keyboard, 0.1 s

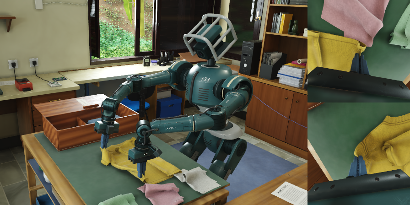R -222 689 1350, -16 98 -12, 80 20 56, 2. L -31 710 1136, -3 100 -2, -82 -4 -58, 2. Base. Camera 764, 1 32 95, 100 -3 0

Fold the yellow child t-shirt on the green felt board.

R> d6 r6 w4 x1 L> d4 r3 w2 j1 x2
